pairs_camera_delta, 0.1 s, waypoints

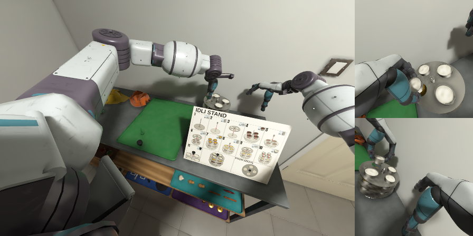R 500 -114 753, -6 57 82, -27 -80 54, 119, tips 21 -14 152, 30 130 154, 6 130 154. L 226 -165 818, 0 73 69, -25 66 -71, 46, tips 21 -24 153, 34 -91 154, 9 -90 154. Base. Head 42 43. Camera 628, 0 -73 -69

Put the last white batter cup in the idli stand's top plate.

R: position x=+0 y=-1 z=-1 rotation rx=+0.3 ry=+0.1 rz=-0.1 thumb thumb_x=+0 thumb_y=+0 thumb_z=+0 index index_x=+0 index_y=+0 index_z=+0 middle middle_x=+0 middle_y=+0 middle_z=+0 | L: position x=-1 y=+4 z=+4 rotation rx=+0.2 ry=+0.2 rz=-0.1 grip=-14 thumb thumb_x=+1 thumb_y=-17 thumb_z=-3 index index_x=-1 index_y=+9 index_z=-2 middle middle_x=+0 middle_y=+8 middle_z=-2 | base forward=+0 left=+0 turn_left=+0.0 | head pan=+0.0 tilt=-0.1
